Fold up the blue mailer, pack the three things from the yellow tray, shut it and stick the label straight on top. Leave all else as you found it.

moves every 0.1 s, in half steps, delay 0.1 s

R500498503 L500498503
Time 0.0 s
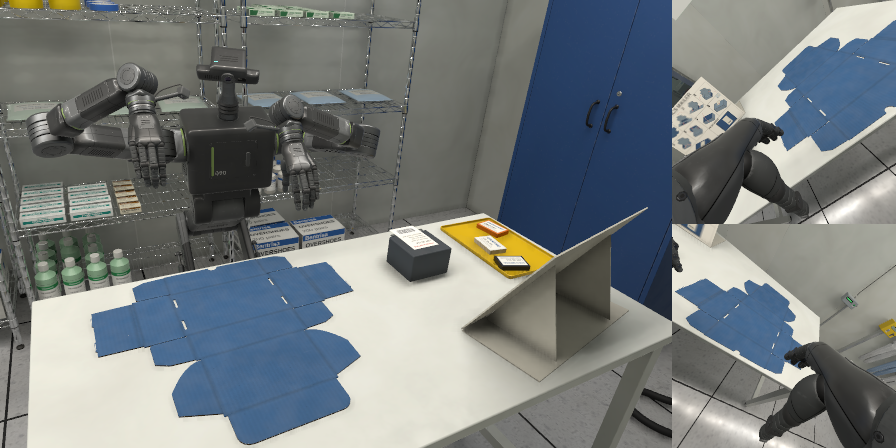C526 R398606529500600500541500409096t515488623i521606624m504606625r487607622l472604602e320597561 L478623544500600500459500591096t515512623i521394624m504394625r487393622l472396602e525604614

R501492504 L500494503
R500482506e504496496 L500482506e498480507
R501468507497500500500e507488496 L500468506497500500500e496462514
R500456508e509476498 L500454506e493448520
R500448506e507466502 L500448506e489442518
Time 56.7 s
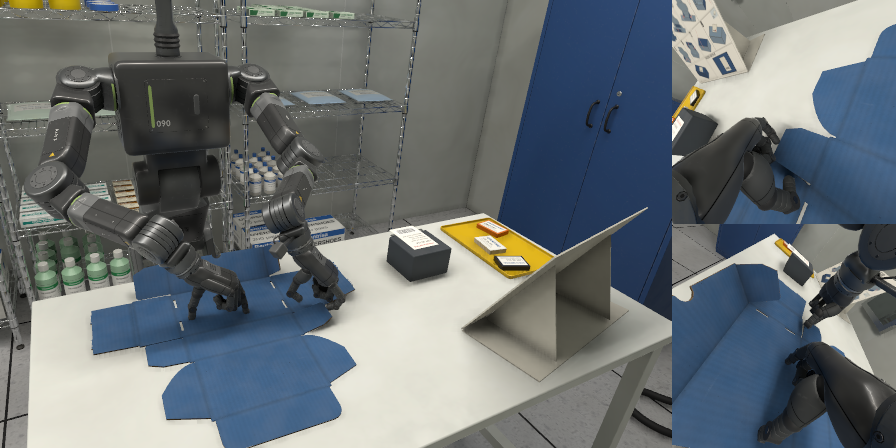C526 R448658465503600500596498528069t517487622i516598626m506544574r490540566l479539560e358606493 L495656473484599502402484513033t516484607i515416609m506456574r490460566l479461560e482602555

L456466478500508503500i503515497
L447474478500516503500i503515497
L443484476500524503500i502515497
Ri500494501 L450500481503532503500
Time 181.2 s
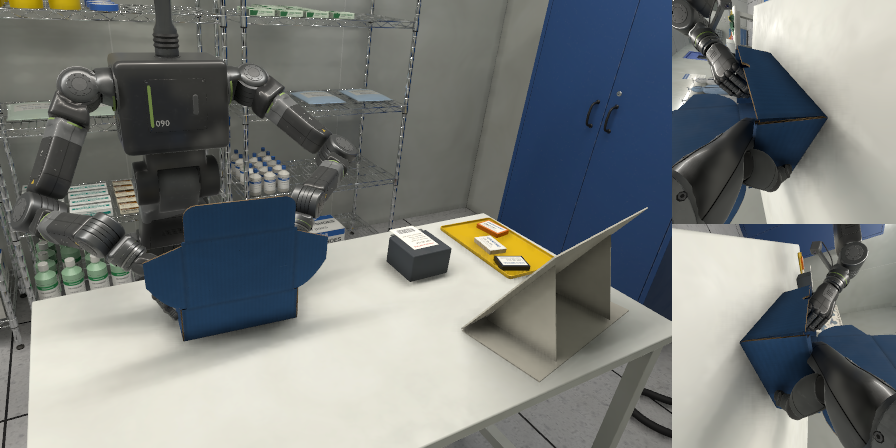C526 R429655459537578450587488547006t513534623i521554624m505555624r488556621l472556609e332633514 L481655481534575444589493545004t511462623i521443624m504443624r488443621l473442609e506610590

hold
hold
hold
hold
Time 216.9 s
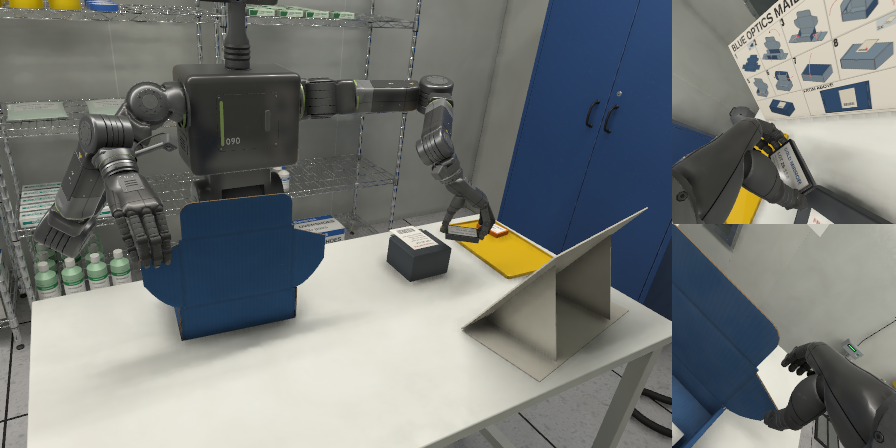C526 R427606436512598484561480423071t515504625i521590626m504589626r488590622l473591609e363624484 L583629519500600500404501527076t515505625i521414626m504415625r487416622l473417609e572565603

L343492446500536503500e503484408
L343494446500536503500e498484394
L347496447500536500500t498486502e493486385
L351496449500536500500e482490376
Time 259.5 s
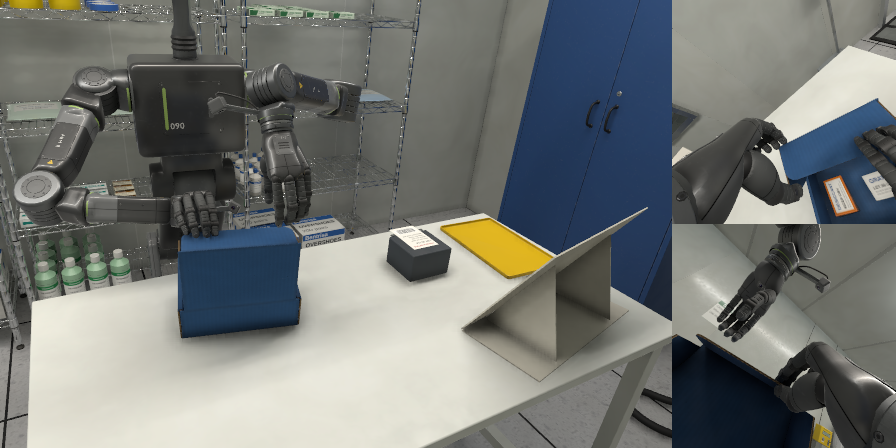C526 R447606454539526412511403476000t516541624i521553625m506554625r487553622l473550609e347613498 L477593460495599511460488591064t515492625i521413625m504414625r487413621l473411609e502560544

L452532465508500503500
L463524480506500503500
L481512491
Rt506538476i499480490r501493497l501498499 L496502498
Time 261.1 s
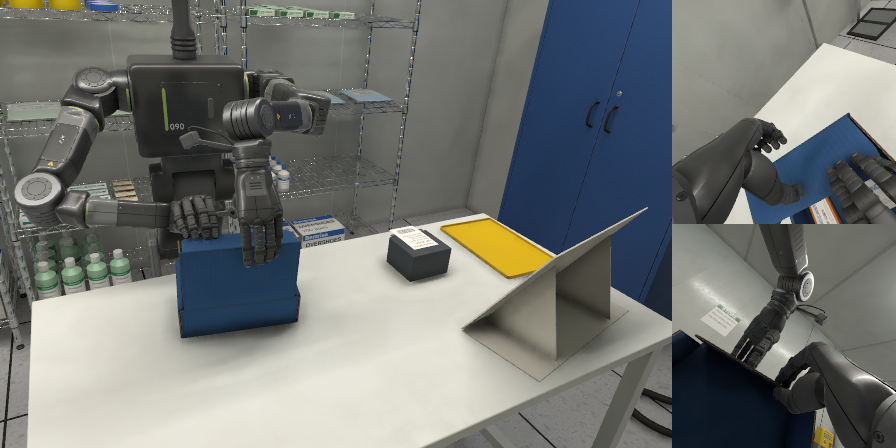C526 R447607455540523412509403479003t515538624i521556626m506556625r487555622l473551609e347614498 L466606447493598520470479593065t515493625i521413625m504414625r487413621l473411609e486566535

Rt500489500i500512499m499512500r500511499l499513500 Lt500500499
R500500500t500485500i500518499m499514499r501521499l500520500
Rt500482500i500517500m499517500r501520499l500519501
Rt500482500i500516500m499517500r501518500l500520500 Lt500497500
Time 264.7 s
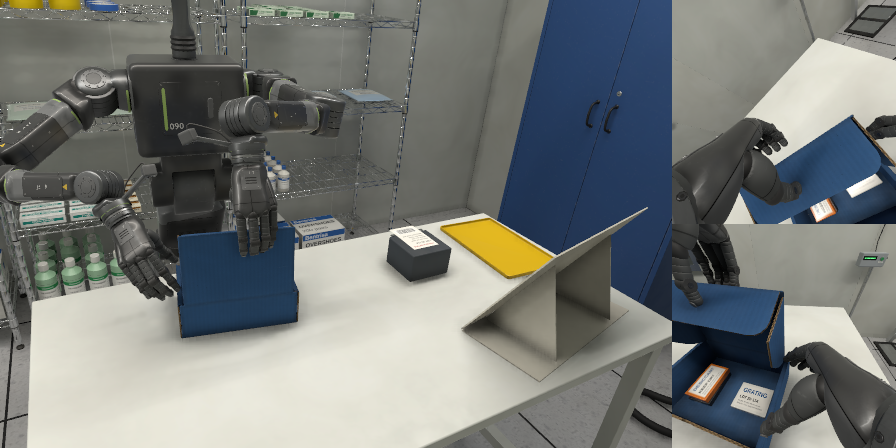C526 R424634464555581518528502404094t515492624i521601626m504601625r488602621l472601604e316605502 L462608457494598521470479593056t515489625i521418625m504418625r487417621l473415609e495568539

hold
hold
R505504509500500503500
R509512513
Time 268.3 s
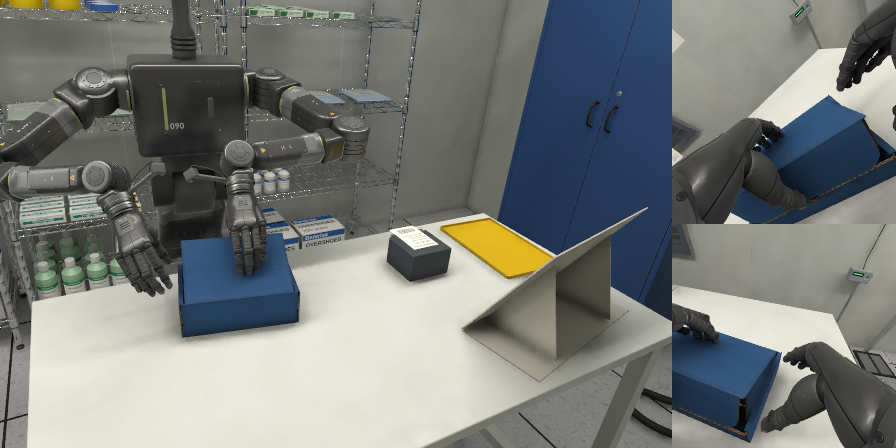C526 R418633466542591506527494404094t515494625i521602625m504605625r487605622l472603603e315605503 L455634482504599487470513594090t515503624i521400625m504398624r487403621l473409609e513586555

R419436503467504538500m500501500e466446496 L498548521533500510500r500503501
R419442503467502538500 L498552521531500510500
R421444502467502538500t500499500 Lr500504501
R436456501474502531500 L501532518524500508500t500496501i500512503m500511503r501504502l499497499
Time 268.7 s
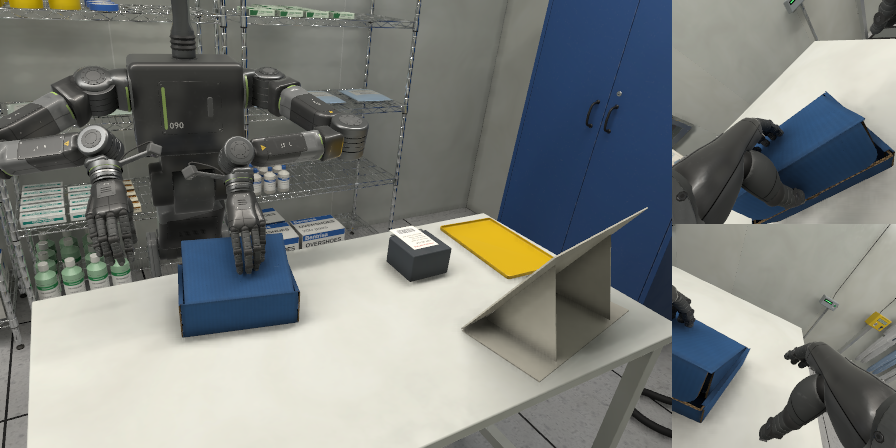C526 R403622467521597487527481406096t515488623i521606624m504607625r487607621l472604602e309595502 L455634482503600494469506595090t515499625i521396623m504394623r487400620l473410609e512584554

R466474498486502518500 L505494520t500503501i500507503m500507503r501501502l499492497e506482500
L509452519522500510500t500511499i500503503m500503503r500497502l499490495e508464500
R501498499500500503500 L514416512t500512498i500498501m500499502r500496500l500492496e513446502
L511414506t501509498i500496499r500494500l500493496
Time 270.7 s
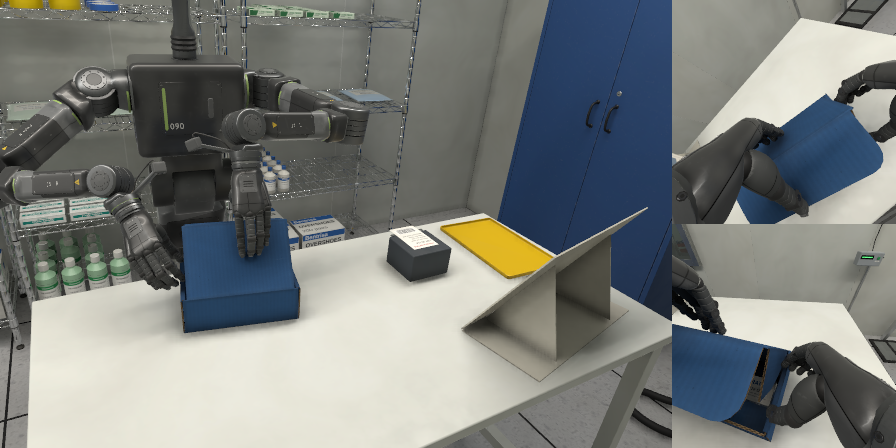C526 R425636472554583517526503404062t515512625i521587626m504590625r488591622l472592608e315608504 L456620484493597523472476593096t515511623i521395625m504396625r488395622l473400605e511574551

R498520504i500505500l501500500 L503502494508500503500t500500501
R498524504m499501501l500501500 L504502496507500502500t500501500i500496499l500498499
R501528504t499497499i500501500 Li500495498
R503528506t497497499i500499500 Li500495498
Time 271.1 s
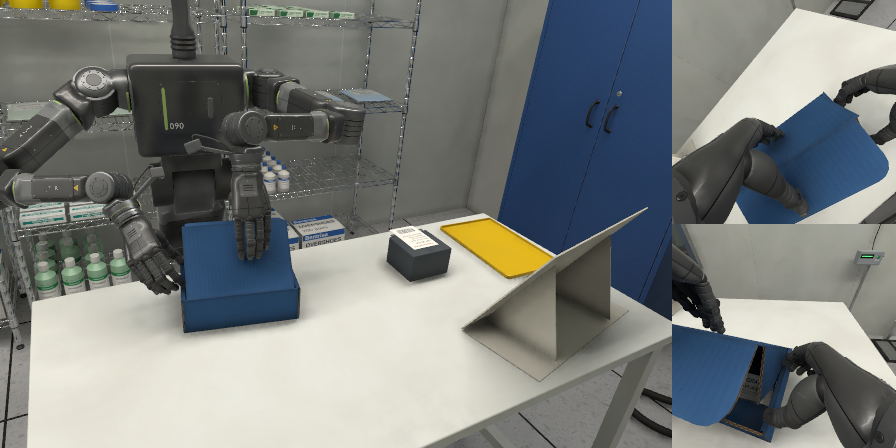C526 R424638472556581517526502404068t518506625i521590626m504589625r488590622l473592608e314609506 L456620483491595530473468591096t515511623i521398626m504395625r488394622l472398604e508574549

Rt495497499l500499500 Li500497499
Rt493498500 Li500498499
Rt492497500
Rt491497500l500499500
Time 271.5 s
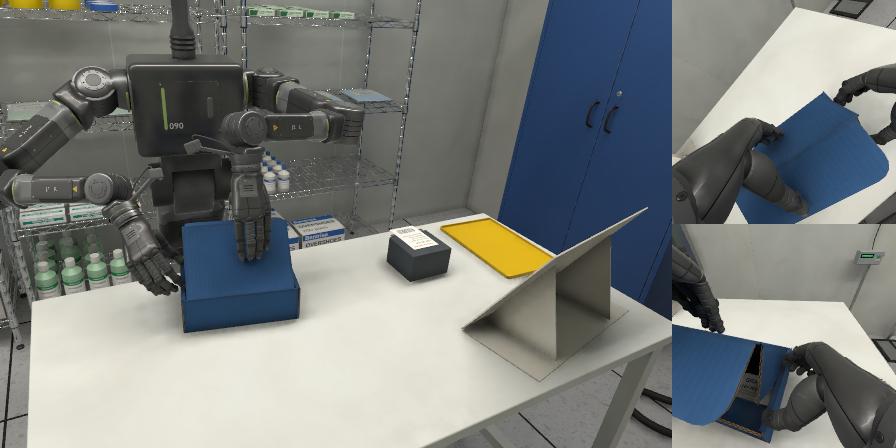C526 R424639472556581517526502404070t520505624i521590625m504590625r488590622l473591608e314609506 L456620483491595531473468591096t515511623i521396625m504395625r488394622l472396603e508574549

Rl500499501
Rt490497500
Rt489497500 L506500500i501496499
Rt488497500l500501500
Rt488497499
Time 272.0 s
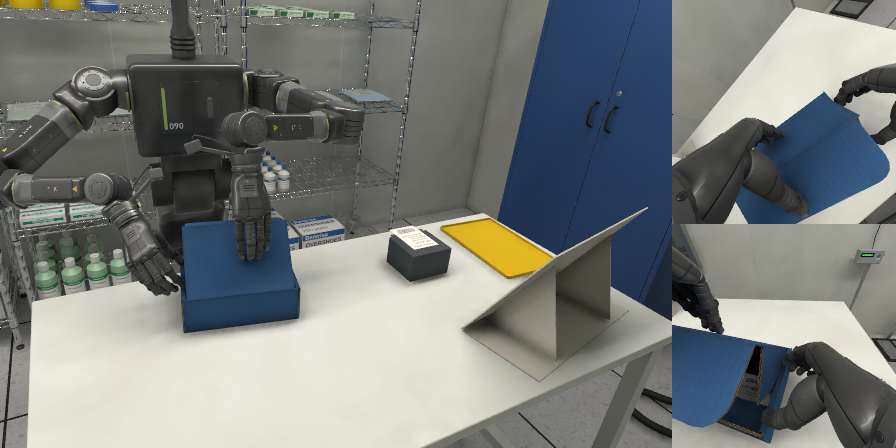C526 R424639472556581517526502404070t519505625i521589625m504590625r488590622l472590609e314609506 L456620483491595531473468591096t515511623i521398625m504395625r488394622l472396603e508574549

Rt487497499 Lt499499500
Rt493500500i500499500m500499500 L503500500i500501500
Rt496506500i500496500m500498500
Rt497509500i500494500m500497500 L503502500497500500500t499494501m500501500r500504500l500503501
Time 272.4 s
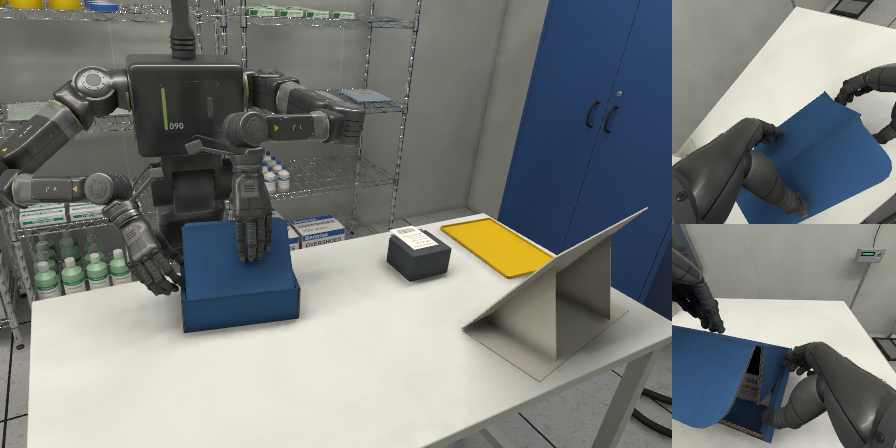C526 R424639472556581517526503404069t518505625i521589625m504589625r488590622l472591609e315609506 L457621483491595531473468591096t516512623i521395625m504395625r488394622l472396603e508574549

L504506502493500498500t499496501i499500500m500503500r500503500l500502501
Rt496507500i499495501m500499500 L504512504486500496500t500495502i500502500m500505501r500503500
Rt496505500i499497501m500501500 L503516506480500493500t500488503m500502501r500504500l500502502
Rt496503500i499498500 L503518506475502493500
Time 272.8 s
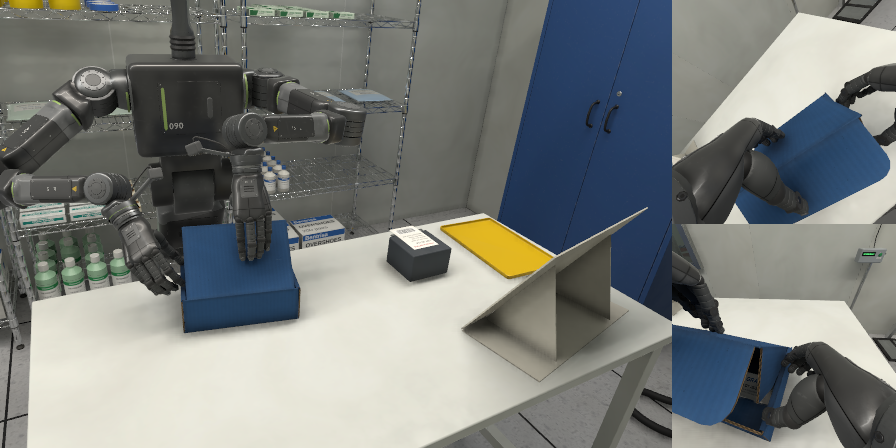C526 R424639472556581517527502404066t519507625i522589626m504587626r488590622l472591609e314609506 L457622483493597525472474593095t515510624i521401626m504399625r488398622l472398604e509575550

Rt496501500 L503518506475502493500i500498500
Ri499499500m500501500 L503520506475500493500t499494501
Rt496500500 L503520503473498492500t499497500i500498500
L503520503473500492500t499496500
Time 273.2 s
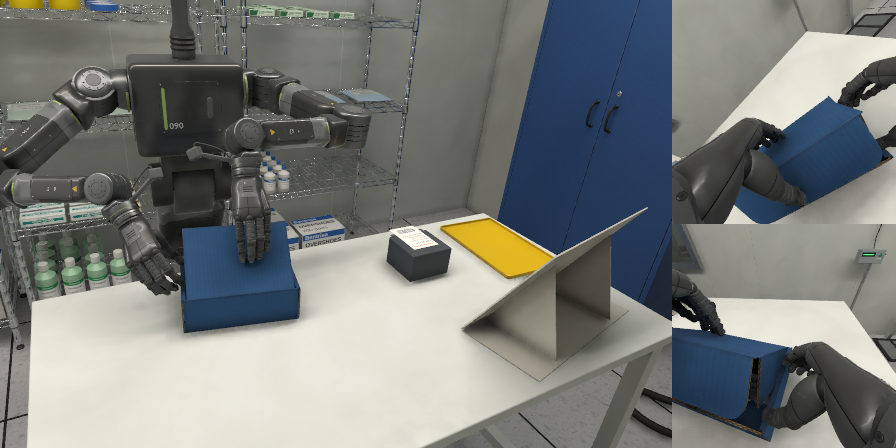C526 R424639472556581517527502404067t519506625i522589625m504588625r488590622l472591609e314609506 L457625484498600508472492596088t516502626i521400626m504398626r488401622l473403606e513578553

Rt496500500m500501500 L503520503473500492500m500501500
L501520504472500493500e509516513
Rt495499500 L503522506472500493500t499495501r500501500l500499500
Ri499500500 L503522506473500492500
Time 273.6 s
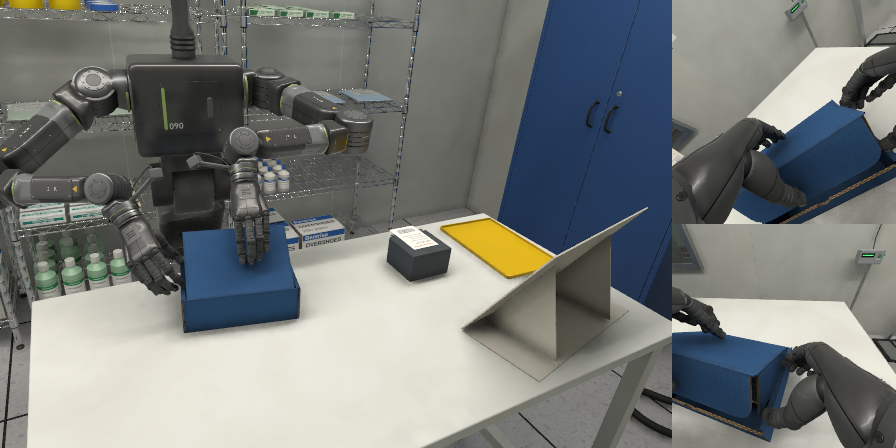C526 R424639472556581517527502404068t520506624i522589626m504589625r488590622l472591609e314609506 L456629484503599489472511595086t515502625i521403627m504399626r488401622l473403606e515582556

L501524507475500493500
L501526510478500493500
L501524510480500493500
L501518507485500495500
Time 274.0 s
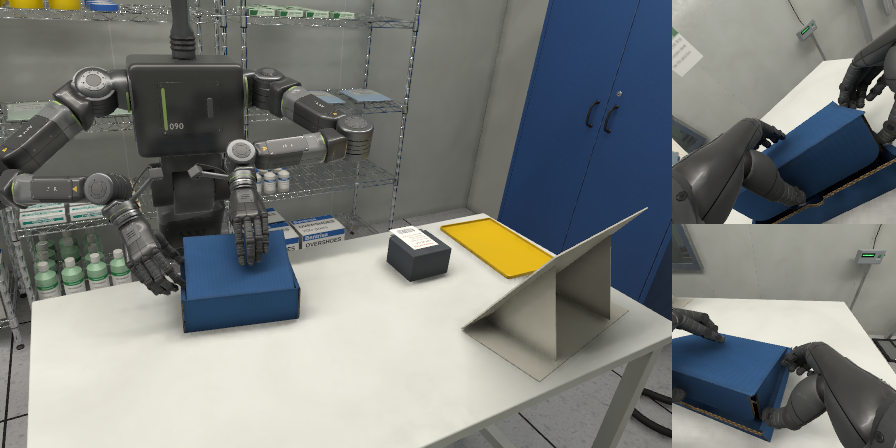C526 R424639472556581517527502404068t519506624i522589626m504589625r488590622l472591609e314609506 L456633485508596474473528592085t515500626i521403627m504399626r488402622l472402606e516586559

L503510503t500497500
hold
hold
hold
L504504496506500500500i500499500m500501500
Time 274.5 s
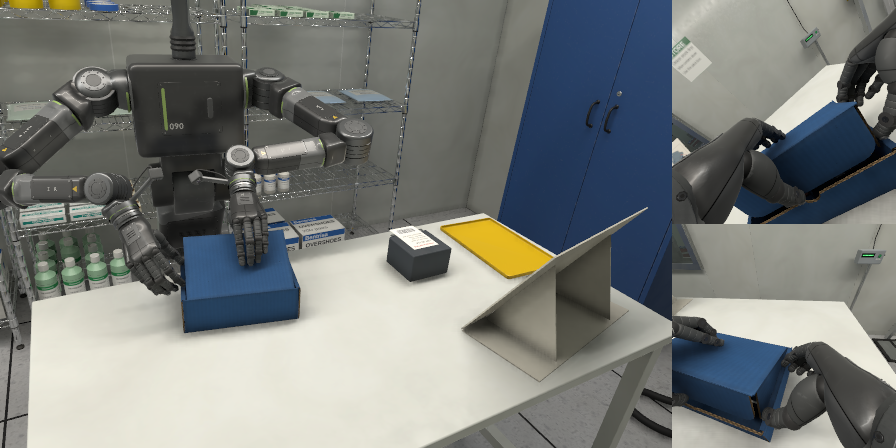C526 R424639472556581517527502404068t520506624i522589626m504589625r488590622l472591609e314609506 L456634486509595469473533591084t515500625i521402627m504399626r488402622l472402606e516589560

L506504495511498503500r500501500
L506506497513498505500t500497500
L504506502514500506500i500501500
L503508506518500505500i500502501l500501500
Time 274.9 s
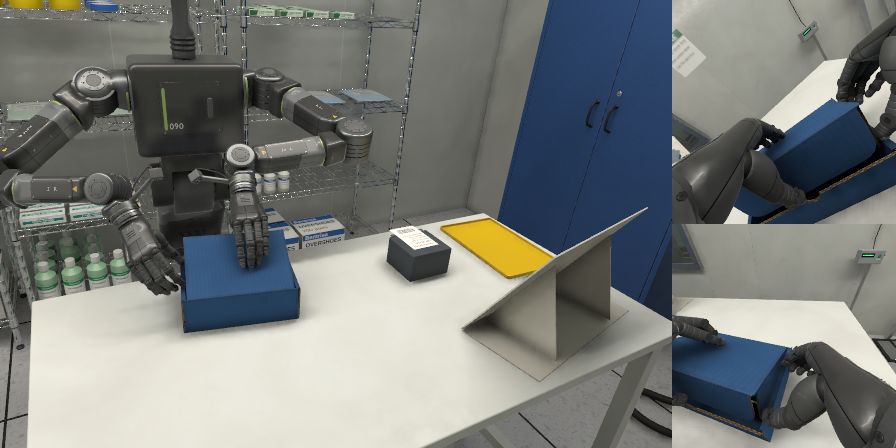C526 R424639472556581517527502404068t520506624i522589626m504589625r488590622l472591609e314609506 L456635486508596474472527592085t515500625i521400626m504400626r488403622l472402606e516589559

L501510507522500507500i500504501m500502500e496488493
L500512506525500507500e498484491
R503520506498500507500 L501514507525500507500
R484492509489502518500t495495500i499504500m500504500r500504501l500504498 L501514504524500508500t500497500l500499500
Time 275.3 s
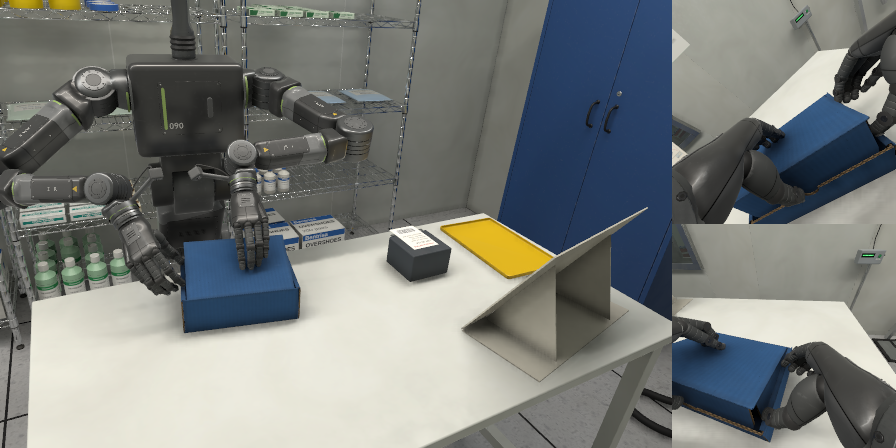C526 R424639472556581517527502404068t520506624i522589626m504589625r488590622l472591609e314609506 L456635487505598483471517594084t515498625i521400626m504399625r488403622l473403606e516586558

R463462512476504530500t495487500i499508500m500512500r500509500l500508497 L501512507522500507500t500496500m500503500
R442436507466504537500t496482499i500514499m500516500r500512500l499513494 L501512504520500507500t500496500i499503500r500501500
R430428504464504538500i500510499r500510499l499511495e481446482 L500510506515500505500t500494500i499503500m500504500l500502501
R422432501466504539500i500507499r500508500l499507496 L498508504511500503500t500510499i500498498m500503500r500499500l499500500
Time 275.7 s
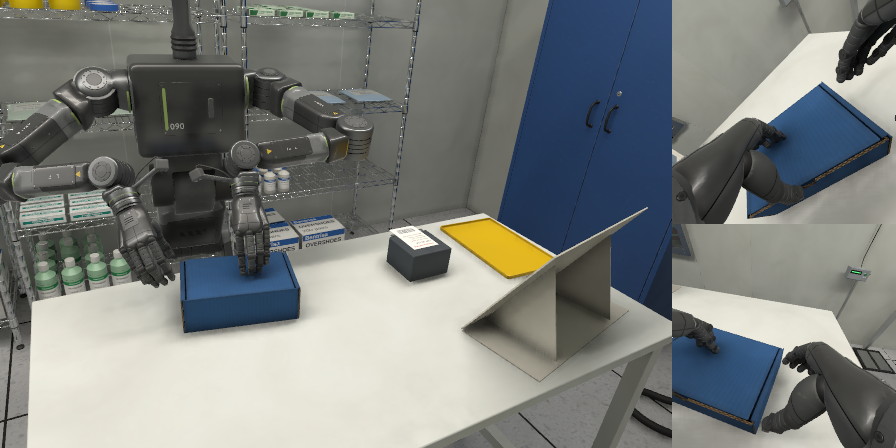C526 R420635473546589509525496403084t515497625i521595626m504597626r487597622l473595607e313605504 L456638488500600498471502596078t515495625i521404627m504400625r488403622l472402606e515585557

R421438499468504540500i500503499 Li501495496l500499500
R434450498473502533500t500499500m500501500r500502500 Li501493495m500504501
R462470500483500520500 L500506506i501494495m500505501
R487490501494500508500 Li500497499m500506501
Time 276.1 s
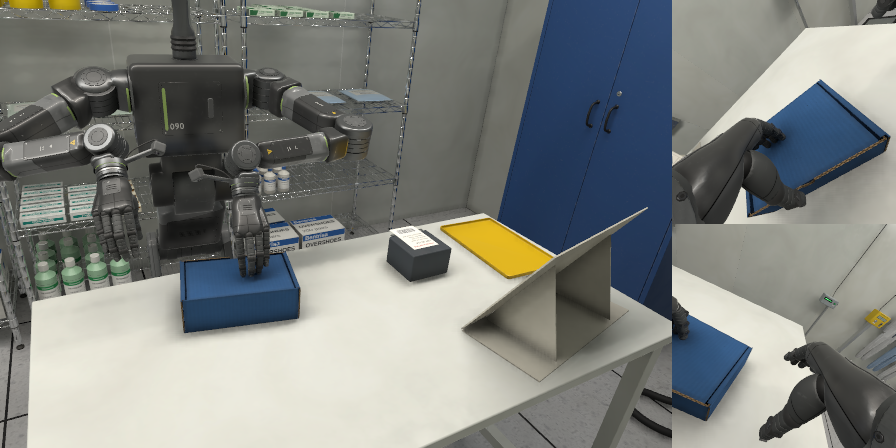C526 R403622472520597485526480405096t515488623i521603625m504606626r487607622l472601604e309596502 L456638488499600503471497596086t515503625i521403625m504400624r488402622l472402606e514585556

Li500501502
Li500503502m501507501
L501498501500500500500m501507502
Lm501507502
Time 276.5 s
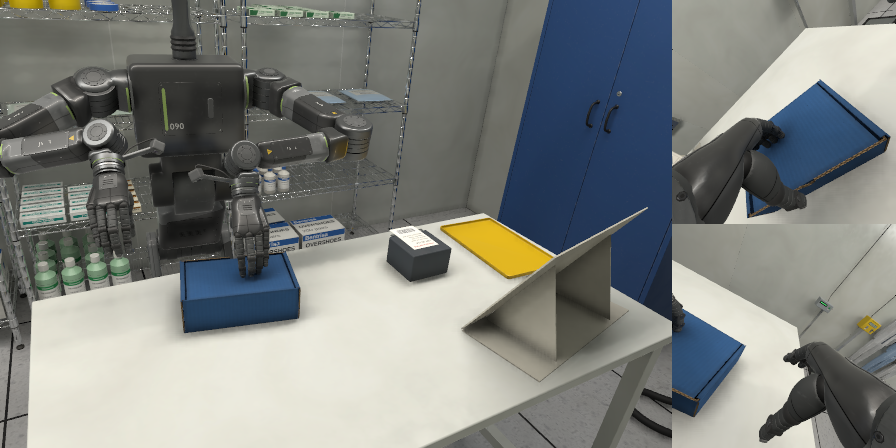C526 R401621472517597483527479406096t515488623i521601626m504606626r487607622l472601604e308595502 L456638488499600503471497596088t515504624i521401625m504400624r488402622l473403606e514585556

Lm500506501
hold
Lm500503500
R494492503497500503500 L500502506
R474478502490500512500 L498506507501500501500m500501500
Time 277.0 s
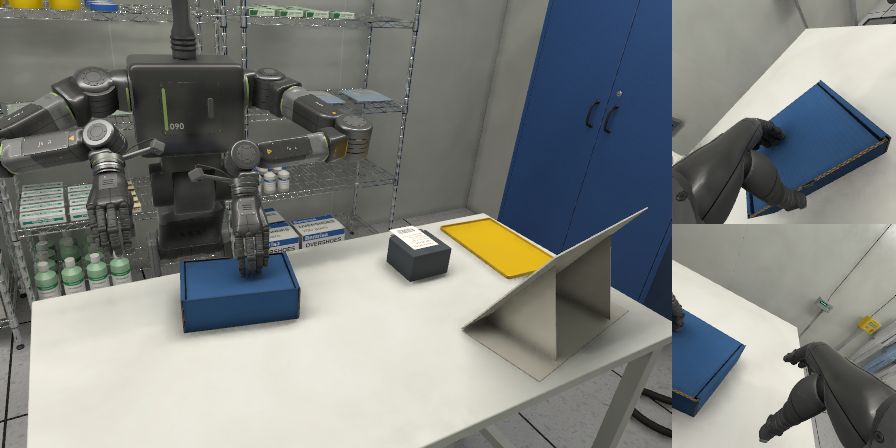C526 R401621472517597483527479406096t515488623i521601626m504606626r487607622l472601604e308595502 L456638488499600503471497596085t515504624i521402625m504405626r488402622l473403606e514585556

R460470501484502518500 L498508510504500502500
R470476503488502514500 L497508508m500501500
L498508507
Lm501502501
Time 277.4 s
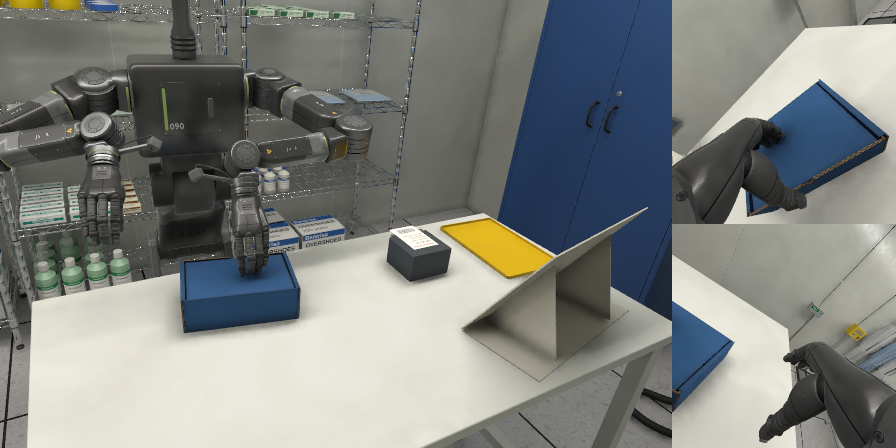C526 R395617471508597475528474408096t515488623i521601626m504606626r487607622l472601604e306593503 L455638488499600503471497596086t515504624i521402625m504403625r488402622l473403606e514585556

L500508506
L500506506
L501480507t500506500i500495501m501496502r500494500l499494497
L505444509t500509498m501491501r500492500l499493496
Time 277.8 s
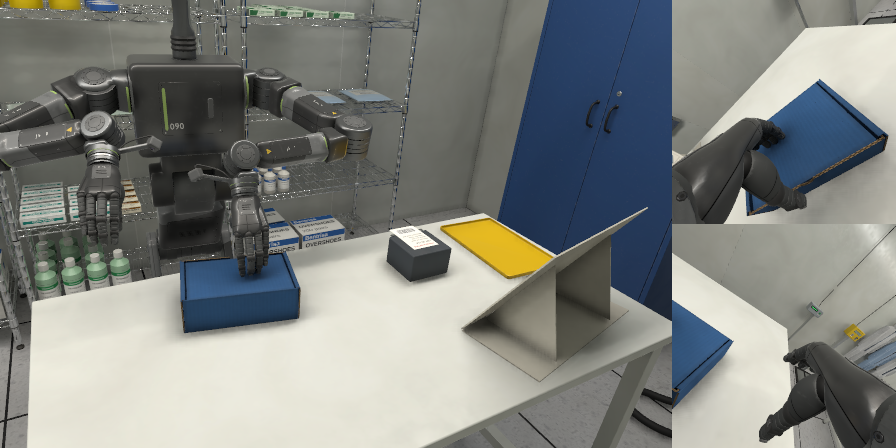C526 R395617471508597475528474408096t515488623i521601626m504606626r487607622l472601604e306593502 L455638489499600503471497596087t515504624i521402625m504402625r488402622l473403606e514585556

L510408508t500507499i500495500r500493500
R500498503 L511396509i500496499m499495499r500496500e514442504
L507422510
L503462506l500496498
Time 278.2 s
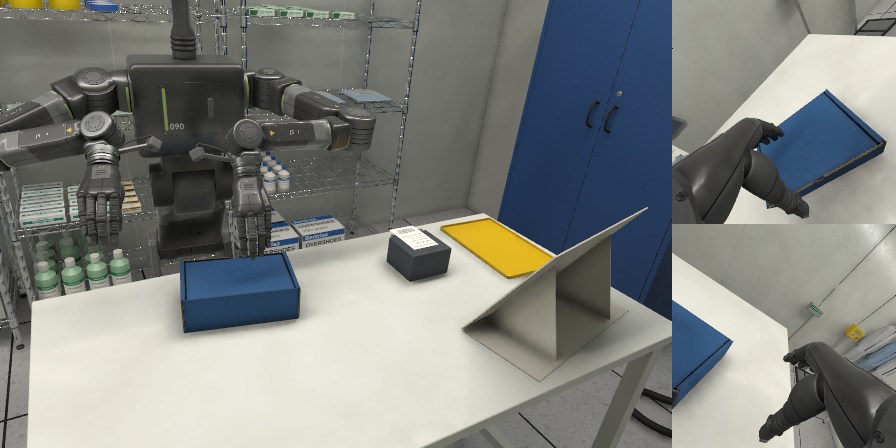C526 R395617471508597476528474407096t515488623i521601626m504606626r487607622l472601604e306593502 L456627490499600504471496596096t515512623i521396625m505394626r488394622l472399604e516578557

hold
hold
hold
hold
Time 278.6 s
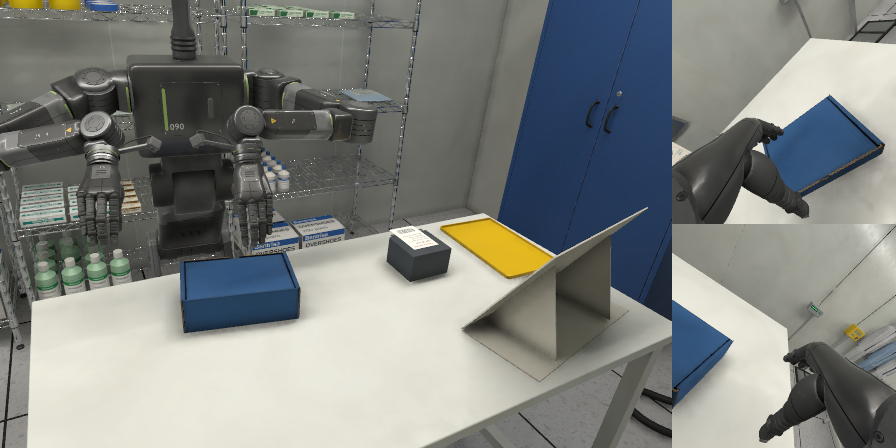C526 R395617471508597475528474408096t515488623i521601626m504606626r487607622l472601604e306593503 L457620490499600504471495596096t515512623i521394624m504393625r488393622l472396602e516575557

hold
L498496504
hold
hold
hold
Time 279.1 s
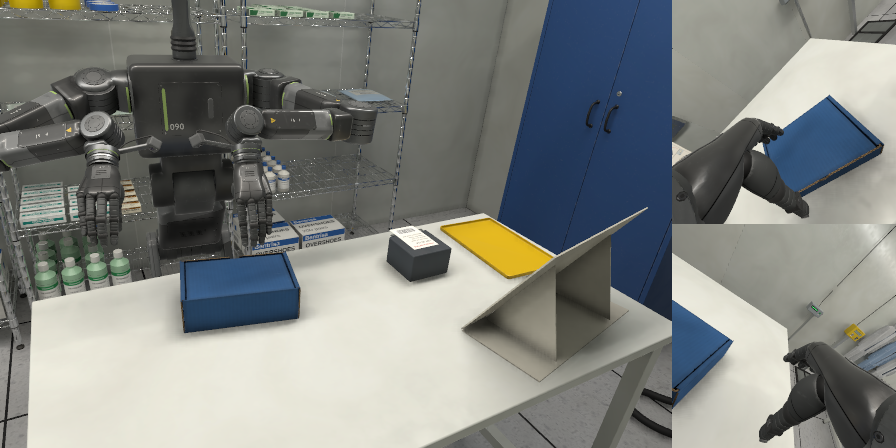C526 R395617471508597475528474407096t515488623i521601626m504606626r487607622l472601604e306593503 L457620490499600505471495596096t515512623i521394624m504393625r488393622l472395602e516575557

L548498532492496497500t500497501i500504501m500504500r500504500l500503502
L598496560483494494500t500491501i500509501m500510500r500510500l500507504
L639496576476492492500t500489501i500513501m500512500r500511500l500509505
L645494571475492490500t500488500i500512500m500512500r500511500l500509504e576496658
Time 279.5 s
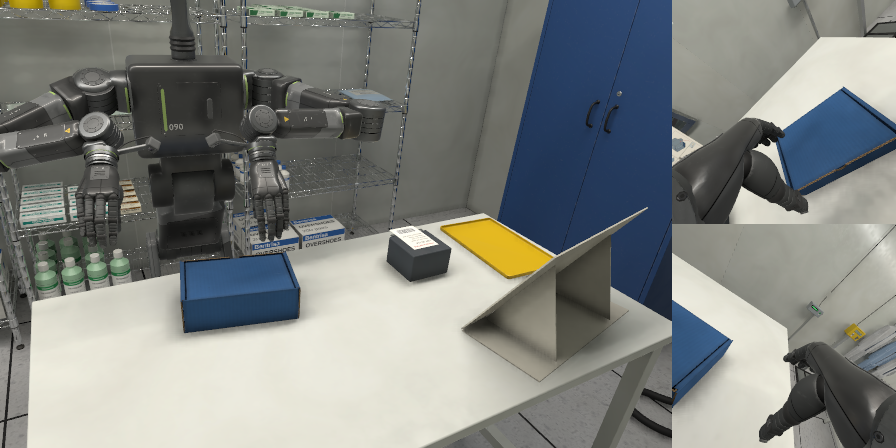C526 R394617471508597476528474407096t515488623i521601626m504606626r487607622l472601604e306593502 L468619497502600498469503595090t515506624i521401625m504400625r488400622l472400605e523576565

L651494565474492489500t500488500i500512500m500512500r500511500l500510504
L650492564475492490500t500488500i500512500m500512500r500511500l500508502
L648496574476492489500t500487500i500512500m500512500r500511500l500511501
L642496588475492487500t500488500i500512500m500512500r500511500l500512500
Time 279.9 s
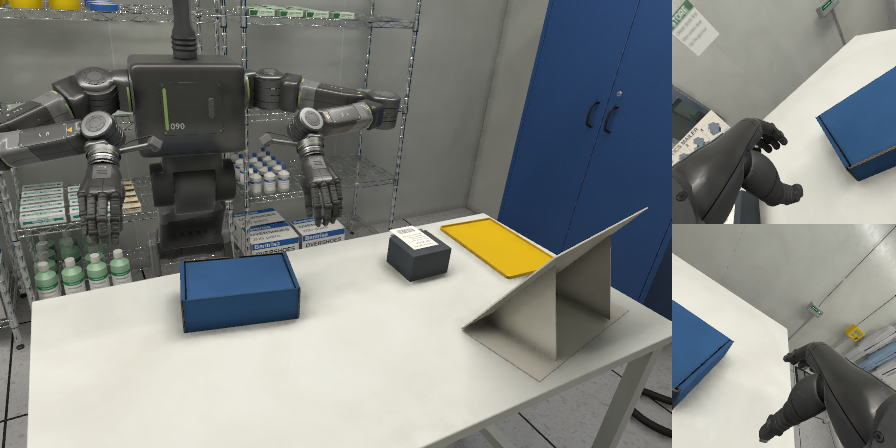C526 R395617471508597475528474408096t515488623i521601626m504606626r487607622l472601604e306593503 L498618509508598480465521591059t515491624i521418625m504416625r488414622l472413609e535576598

L630500604475492487500t500490500i500512500m500512500r500512500l500511500
L616502613475492490500t500491500i500505500m500511500r500512500l500511500
L600504620475492490500t500492500i500505500m500505500r500506500l500505500
L590506623476492489500t500497500i500503500m500504500r500505500l500504500e424456658
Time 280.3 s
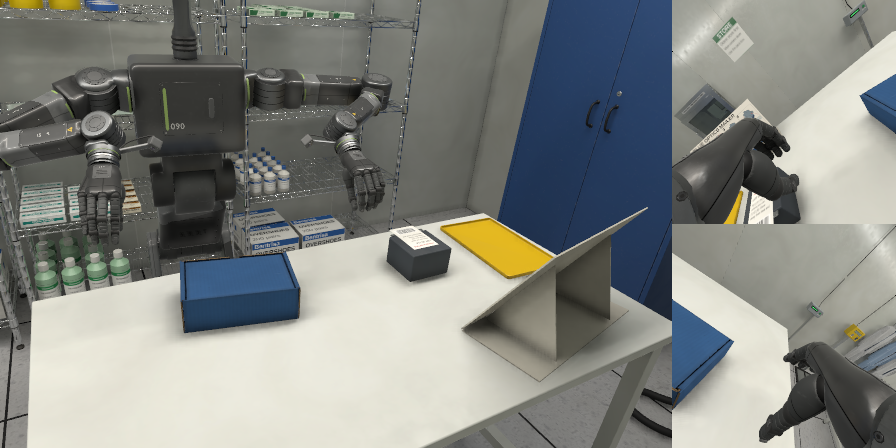C526 R395617472508597475528474408096t515488623i521601626m504606626r487607622l472601604e306593503 L523618528517592465462539584033t515478624i521429626m504430626r488429622l472428609e533571635

L576506620478494490500t500497500
L571506611479494492500t500494499i500504499m500503499
L567508601483494494500t500498500i500501500m500500499
L564510585486496494500
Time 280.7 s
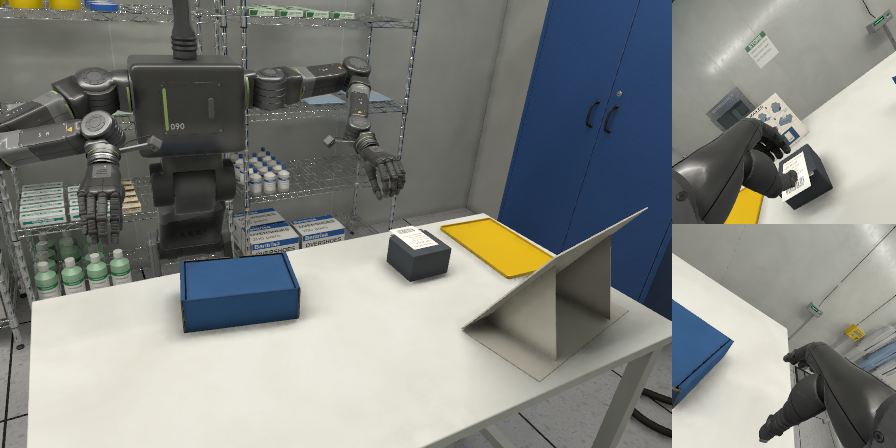C526 R395617472508597475528474408096t515488623i521601626m504606626r487607622l472601604e306593503 L539619551524584452462554575024t515472624i521434625m504433625r488432622l472430609e517565663

L558512566490498495500m500499500
L554514551m500500501
L534510529
L515504511500498500500
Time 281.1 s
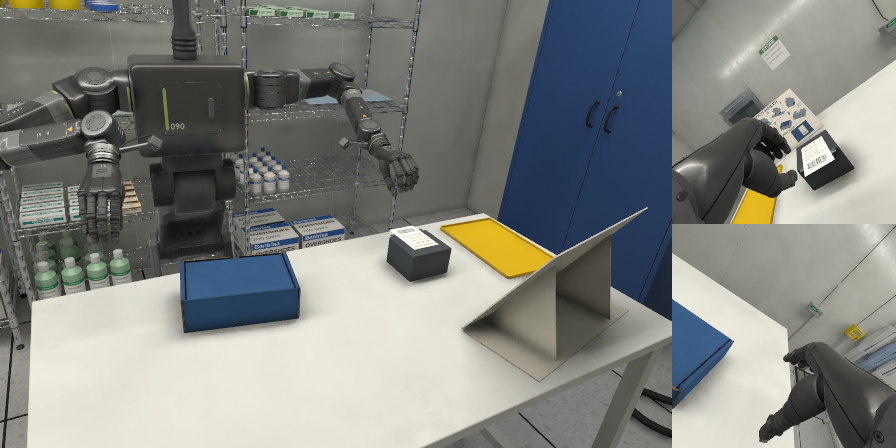C526 R395617472508597475528474408096t515488623i521601626m504606626r487607622l472601604e306593503 L550622563527581448462559571026t515473624i521433625m504433625r488432622l472430609e505572675

hold
hold
L499498496
hold
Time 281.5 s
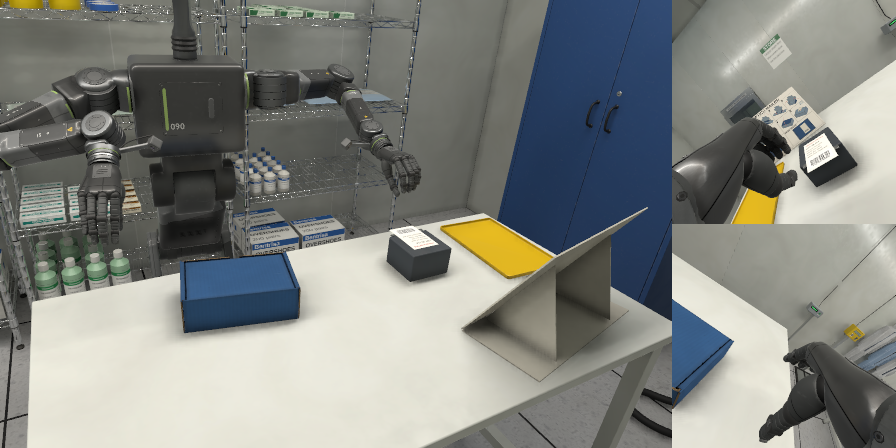C526 R395617472508597475528474408096t515488623i521601626m504606626r487607622l472601604e306593502 L551622564527581448461559571026t515473624i521433625m504433626r488432622l472430609e504573676

L500498497e504486499
Le507476496
L500498497e510472493
Le510472493
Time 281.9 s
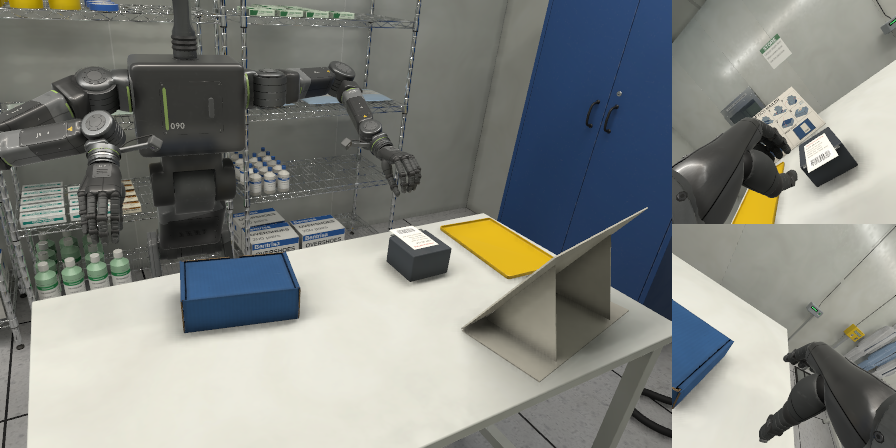C526 R395617472508597475528474408096t515488623i521601626m504606626r487607622l472601604e306592503 L551622564528581448461559571026t515473624i521433625m504433626r488432622l472430609e504571675

Le513468488
Le513464488
Le515462484
Le512468486
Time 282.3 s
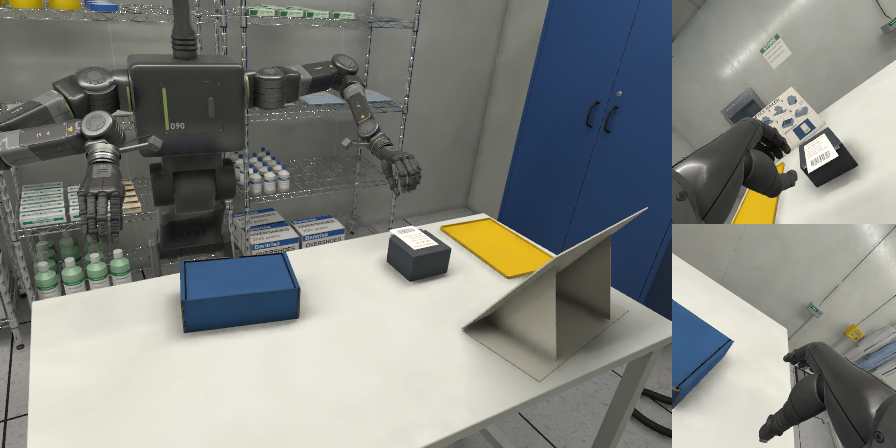C526 R395617472508597475528474408096t515488623i521601626m504606626r487607622l472601604e306593503 L551622564528581448461559571026t515473624i521433625m504433626r488432622l472430609e507565673

hold
hold
hold
L493526493489500494500e501542504
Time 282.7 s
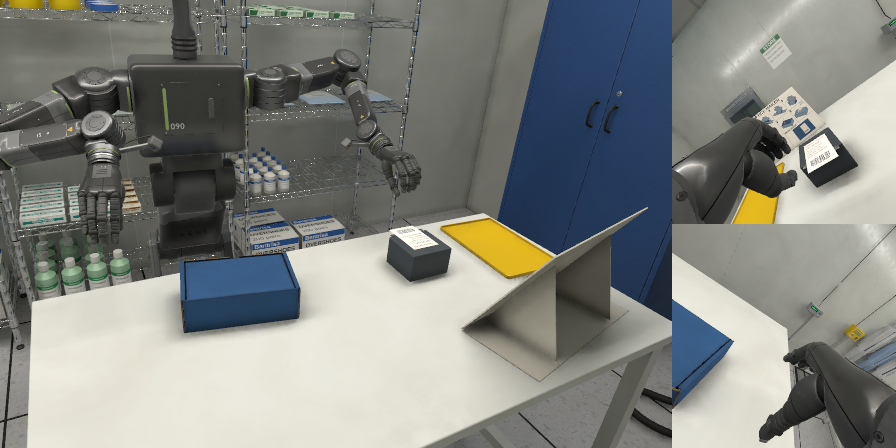C526 R395617472508597475528474408096t515488623i521601626m504606626r487607622l472601604e306593503 L551622564527581448461559571026t515473624i521433625m504433626r488432622l472430609e508561671

L484554485477500486500e512572495
L477572475467500481500
Re500502500 L476574471467500481500e566540432
L485566462472500485500e590510394
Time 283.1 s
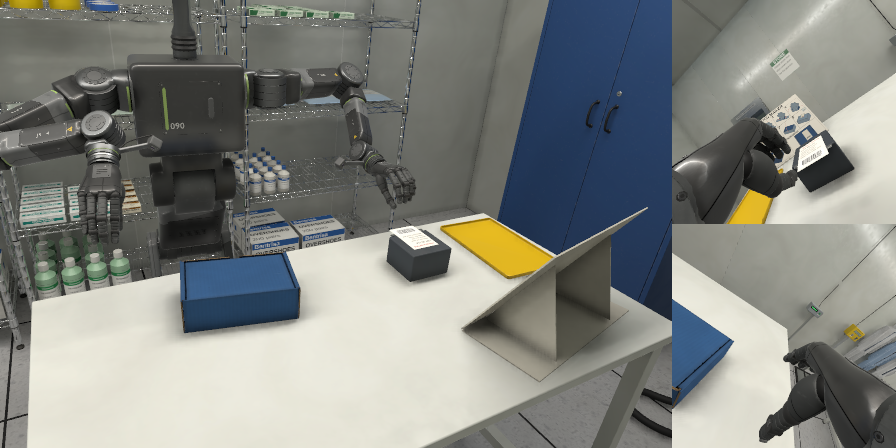C526 R395617472508597475528474408096t515488623i521601626m504606626r487607622l472601604e306593503 L548632561534569436467573560026t515473624i521433625m504433626r488433622l472430609e511571670

L496556457481500488500e595498373
L512532448489500491500e572500389
L522514447
L525500453
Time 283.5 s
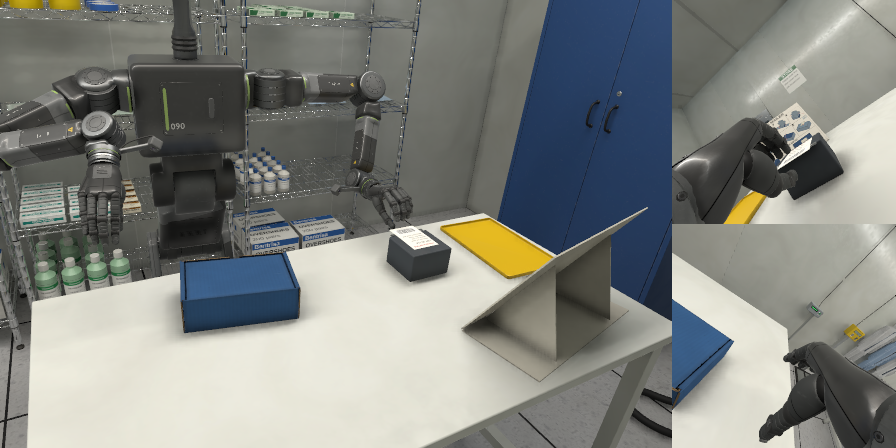C526 R395617472508597475528474408096t515488623i521601626m504606626r487607622l472601604e306593503 L549641552539558428473582551026t515473624i521433625m504433626r488433622l472430609e527572648

L519498464
L508498479
hold
hold
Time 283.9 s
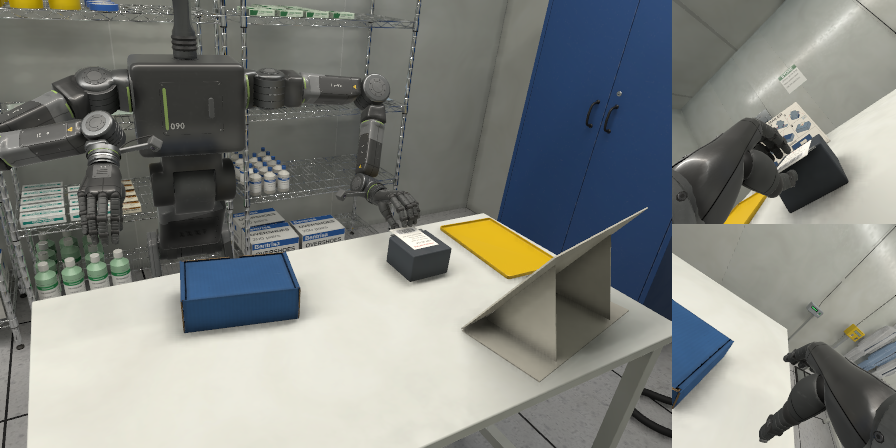C526 R395617472508597475528474408096t515488623i521601626m504606626r487607622l472601604e306593503 L552641546539558428473582551026t515473624i521433625m504433626r488433622l472430609e530573641

Lt500497500i500503500m500503500r500504500l500503500
Lt500495500i500505500m500506500r500506500l500505500
Lt500495500i500506500r500506500l500506500
Lt500495500i500506500m500506500r500506500l501506500
Lt500496500i500506500m500506500r500506500l501506500
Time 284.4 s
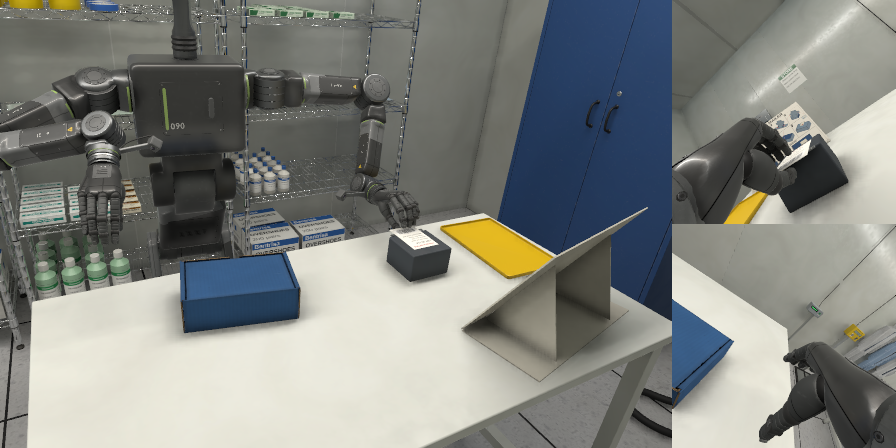C526 R395617472508597475528474408096t515488623i521601626m504606626r487607622l472601604e306593503 L552641546539558428473582551017t515469624i521438626m504438626r488438622l472435610e530573641

Lt500495500i500506500m500506500r500506500l500506500
Lt500495500i500506500m500506500r500506499l500506500
Lt500495500i500506500m500506500r500506499l500506500
Lt499495500i500505500l500505500
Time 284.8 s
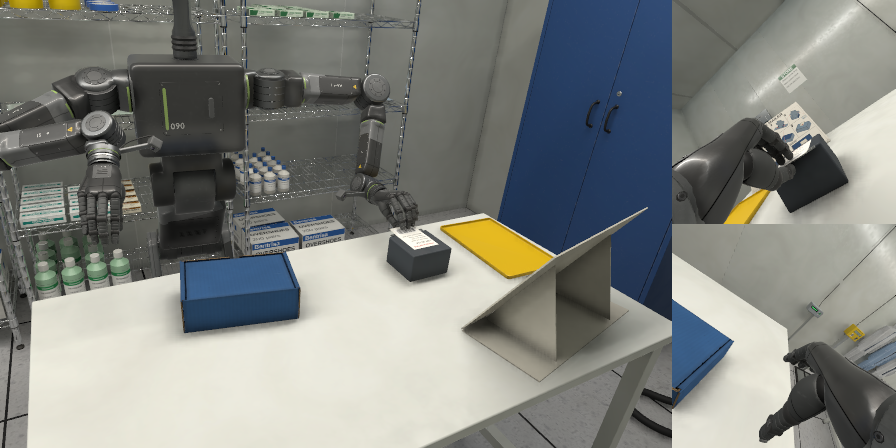C526 R395617472508597475528474408096t515488623i521601626m504606626r487607622l472601604e306593503 L552641546539558428473582551004t516464625i521445626m504445626r488445622l472442610e530573641

Lt500496499i499503499m500502499r500505500l500506500
Lt501491496i499505497m500503497
Lt502485494i499507496m501504497
Lt502484494
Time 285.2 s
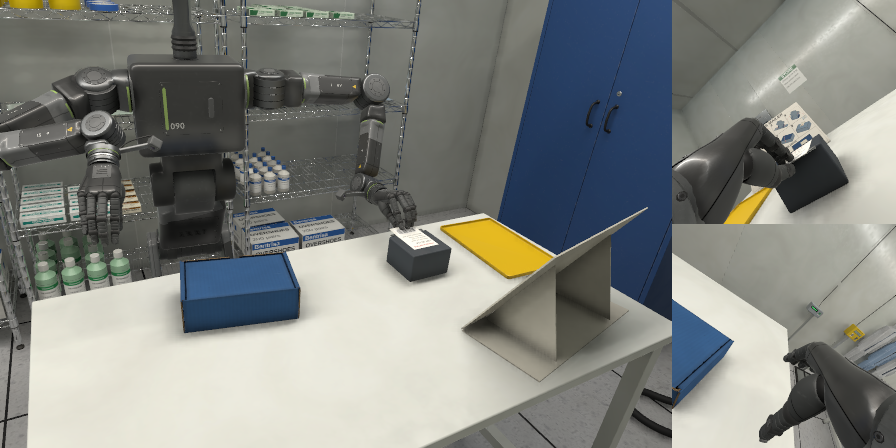C526 R395617472508597475528474408096t515488623i521601626m504606626r487607622l472601604e306593503 L552641546539558428473582551001t515463625i521448626m504447626r487450622l472448610e530573641

Lr500502499
L500498497i499507497m500504499r501503498l500501500
L500494497t501486495r501504498
L502486496
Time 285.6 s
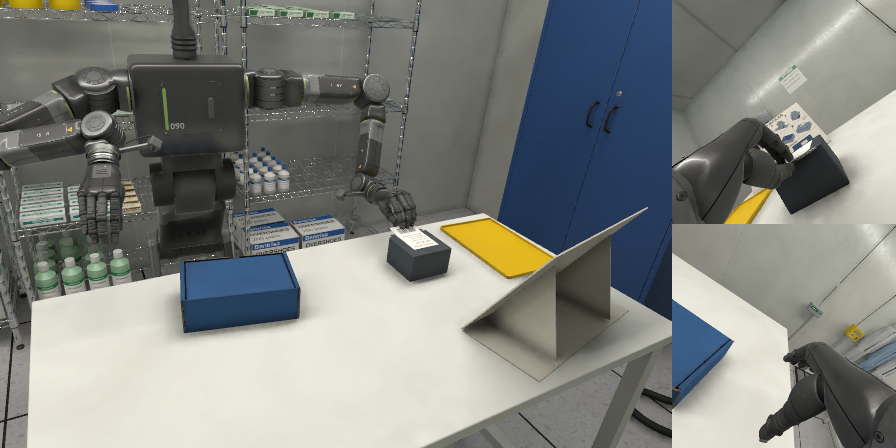C526 R395617472508597475528474408096t515488623i521601626m504606626r487607622l472601604e306593503 L552640546540557428474582551000t515461624i521448625m504448625r487450622l472450610e530573641

L503478492
L508468485e496494514
L511462479499500501500e498492510
L514458474e498492507
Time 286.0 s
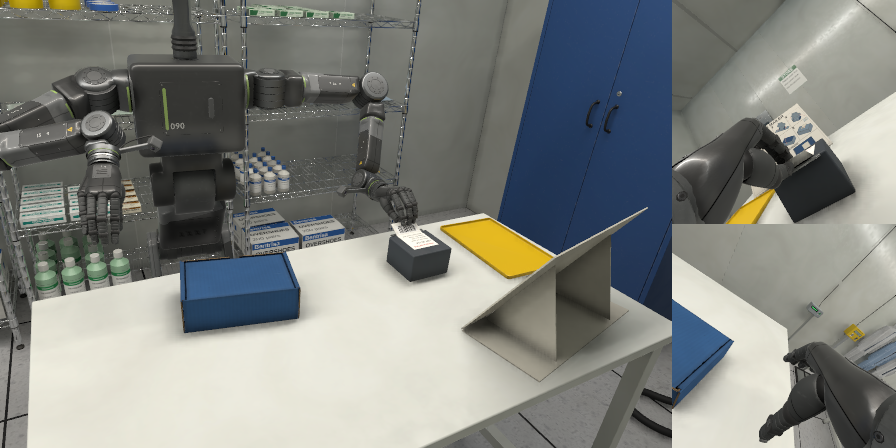C526 R395617472508597475528474408096t515488623i521601626m504606626r487607622l472601604e306593503 L553637545539558428473582551000t515460624i520449625m504449625r488450622l472451610e529572644

L516452467e500494508
L519444461t501489496i500507497r500499500e498496507
L520442460
L519442461
